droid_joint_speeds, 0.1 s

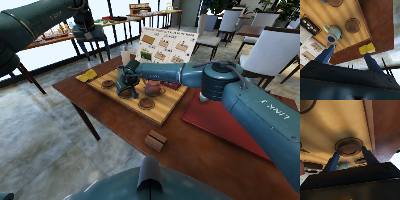R joints 90 -5 -103 56 -97 49 -153, 605 143 792, 42 36 -84, -65 76 0, 70. L joints 106 24 -92 44 -93 85 -150, 682 263 974, 34 6 -94, -18 98 0, 94. Torso joints 245. Base. Head 0 43. Camera 112 0 1178, 73 0 -68, 0 -100 0

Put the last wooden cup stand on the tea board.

[0.01, 0.01, 0.00, 0.02, -0.01, 0.00, 0.01, 0.14, 0.01, 0.01, 0.00, 0.02, 0.00, 0.00, 0.01, 0.14, 0.000, 0.000, 0.000, 0.00, 0.00, 0.00]
